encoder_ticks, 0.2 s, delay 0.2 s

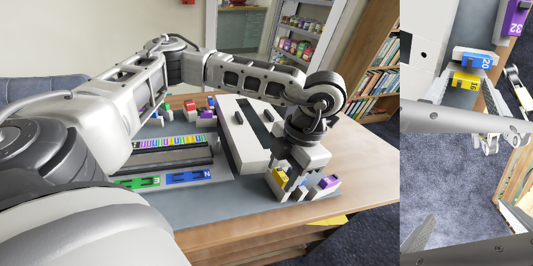R joints 10 121 17 111 -50 101 -153, 298 -358 300, 0 0 -100, 0 100 0, 110. L joints 91 39 -93 109 -89 88 43, 408 129 67, -1 0 -100, -46 -89 0, 56. Torso joints 377. Base. Head 49 40. Camera 96 64 410, 51 58 -64, 75 -66 0
2157,3429,2242,3315,1474,3197,312,110,3088,2489,994,3290,1035,3051,2535,56,377,0,0,2048,2602,2503

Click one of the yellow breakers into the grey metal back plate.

2156,3429,2241,3315,1474,3197,312,110,3081,2493,991,3296,1023,3041,2536,56,377,0,0,2048,2601,2503
